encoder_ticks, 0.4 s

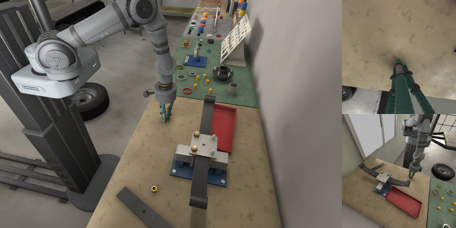R joints 34 -70 61 106 -4 14 -27, 474 115 15, -1 0 -100, 86 -52 0, 18. Torso joints 886. Base. Camera 633 -539 669, -14 72 -68, 98 21 2
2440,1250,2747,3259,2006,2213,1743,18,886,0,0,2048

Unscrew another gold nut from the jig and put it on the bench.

2441,1249,2746,3260,2006,2213,1742,30,886,0,0,2048
